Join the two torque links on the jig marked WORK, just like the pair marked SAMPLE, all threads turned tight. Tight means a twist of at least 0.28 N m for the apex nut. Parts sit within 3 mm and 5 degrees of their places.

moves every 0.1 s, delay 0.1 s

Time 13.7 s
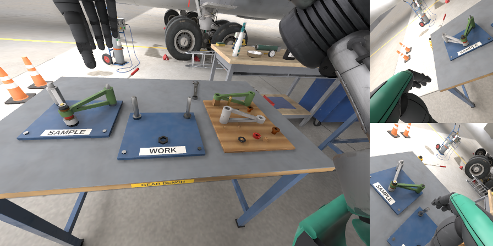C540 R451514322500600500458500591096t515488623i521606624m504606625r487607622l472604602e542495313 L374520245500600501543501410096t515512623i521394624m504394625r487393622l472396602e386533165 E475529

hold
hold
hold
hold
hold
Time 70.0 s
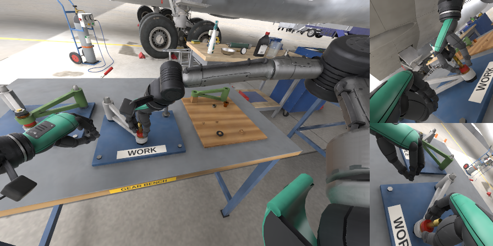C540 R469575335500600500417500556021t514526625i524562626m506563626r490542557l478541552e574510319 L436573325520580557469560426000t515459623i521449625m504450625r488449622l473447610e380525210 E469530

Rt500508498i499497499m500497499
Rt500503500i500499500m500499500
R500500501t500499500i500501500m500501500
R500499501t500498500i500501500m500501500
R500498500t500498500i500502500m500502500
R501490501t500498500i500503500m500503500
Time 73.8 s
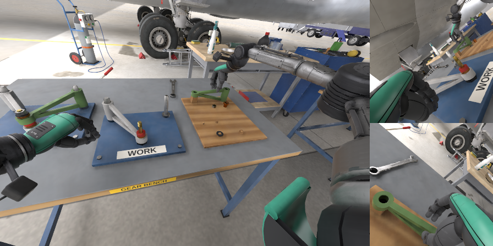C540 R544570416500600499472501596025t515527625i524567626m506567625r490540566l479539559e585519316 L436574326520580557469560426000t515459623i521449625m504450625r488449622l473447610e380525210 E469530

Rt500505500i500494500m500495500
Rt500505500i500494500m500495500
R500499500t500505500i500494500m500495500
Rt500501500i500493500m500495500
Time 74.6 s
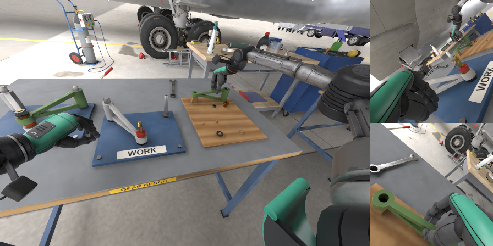C540 R544572416500600500473500596011t515531625i524557626m506557626r490540566l479539559e585520316 L436574326520580557469560426000t515459623i521449625m504450625r488449622l473447610e380525210 E469530

Rt503526490i497488495m500491495l501500497
Ri497487495r500500497
R500498500t502524491r500500497l501501498
R498490498500499500500l500500498
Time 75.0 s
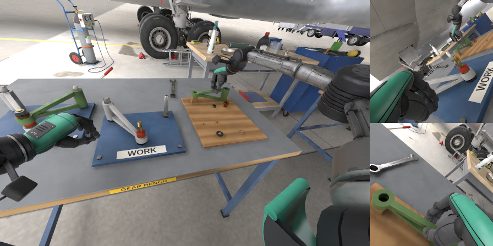C540 R544572416500600500473500596008t515534624i524557626m507558625r490540562l479539556e585520316 L436574326520580557469560426000t515459623i521449625m504450625r488449622l473447610e380525210 E469530

R494481495500498500500r500500497l500500498
R483475485500493500500
R472474475500488500500m499490495r500500497l500501498
R466474469500486500500e508492492
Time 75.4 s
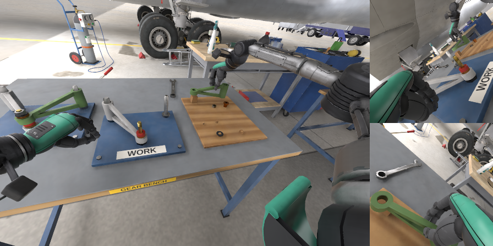C540 R539565412500600500466500594008t514534624i524557626m507558625r491540559l479540554e586519315 L436574325520580557469560426000t515459623i521449625m504450625r488449622l473447610e380525210 E469530

R464476468500486500500
R464478468500485500500r499501499l500501498
R464479468500485500500
R464479468500485500500
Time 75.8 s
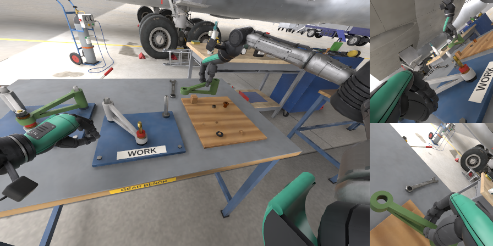C540 R524556399500600500447500585008t514534624i524557626m507558625r490541557l479541552e589517313 L436574326520580557469560426000t515459623i521449625m504450625r488449622l473447610e380525210 E469530

R463480467499485500500t504524490r500501499
R463483467499485500500e495492501
R462485467499485500500e493491502
R462486466500484501500t504523491r500502499e492491503
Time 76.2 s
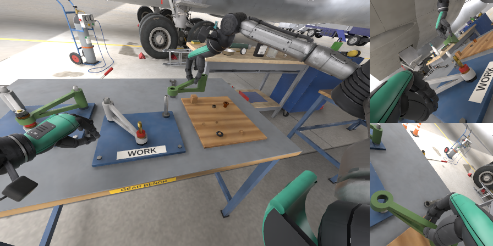C540 R509549385501600500430500571008t515534624i524557626m507558625r490542556l478541551e588515313 L436574326520580557469560426000t515459623i521449625m504450625r488449622l473447610e380525210 E469530

R462488466500484501500e490491504
R462489466500485500500
R462490466499485500500
R462491466499484500500
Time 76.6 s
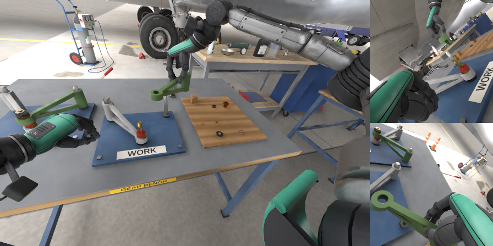C540 R493545371501600500416500554008t515534624i524557626m507558625r490543556l478541551e584511314 L436574326520580557469560426000t515459623i521449625m504450625r488449622l473447610e380525210 E469530

R464493468500485501500e484492506
R475499477500490501500e490494503
R488505489500495500500
R497506497
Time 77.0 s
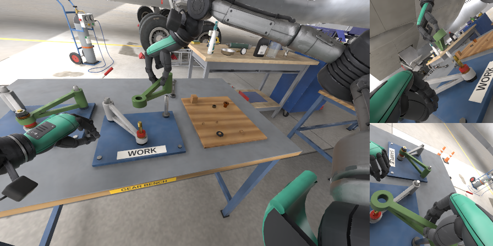C540 R480544360500600500407500538008t515534624i524557626m507558625r490543556l478541551e578508316 L436574326520580557469560426000t515459623i521449625m504450625r488449622l473447610e380525210 E469530

hold
hold
R501498499
hold
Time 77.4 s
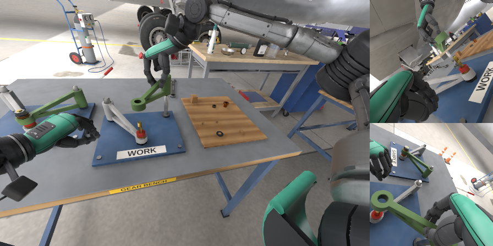C540 R480545360501600500407501537008t515534624i524557626m507558625r490543556l478541551e577508317 L436574326520580557469560426000t515459623i521449625m504450625r488449622l473447610e380525210 E469530

R501501500500502501500
R501504500500504502500
R501506500
R500506499
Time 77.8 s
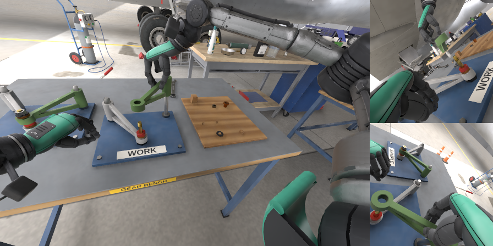C540 R480546360499600500409499540008t515534624i524557626m507558625r490543556l478541551e579509316 L436574326520580557469560426000t515459623i521449625m504450625r488449622l473447610e380525210 E469530

R500506499500501500500
R500506499
R500506500500500500500
R501506500
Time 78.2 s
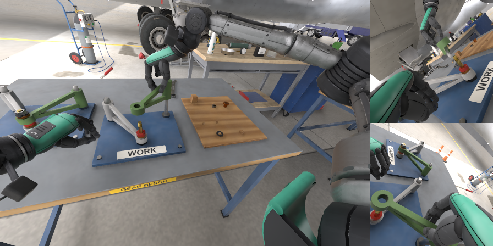C540 R480550360499600500409499541008t515534624i524557626m507558625r490543556l478541551e579510316 L436574326520580557469560426000t515459623i521449625m504450625r488449622l473447610e380525210 E469530

Ri498488496m498489495
R500500499
hold
hold
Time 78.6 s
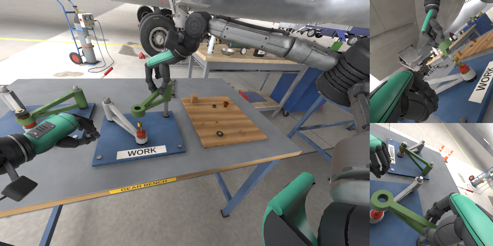C540 R480551360499600500409499541008t515534624i525557626m506558625r490543556l478541551e579511317 L436574326520580557469560426000t515459623i521449625m504450625r488449622l473447610e380525210 E469530

R500503500
R500508500
R501514499500501500500
R501515499
